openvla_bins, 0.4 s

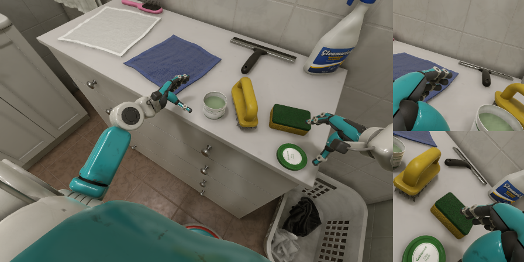R 225 18 342, -27 43 86, 19 -86 48, 63, tips 10 -14 78, 14 74 80, 3 76 80, -9 76 77, -18 74 63. L -16 -94 443, 94 7 33, 8 90 -43, 63, tips 10 19 75, 14 -81 75, 3 -81 76, -9 -82 73, -19 -79 60. Camera 403, 0 -54 -84

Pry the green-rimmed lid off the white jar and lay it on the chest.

127 128 128 128 128 128 255 128 128 128 128 128 128 128 128 128 128 128 128 128 128 129 128 128 128 128 128 128 255 128 128 128 128 128 128 128 128 128 128 128 128 128 128 128
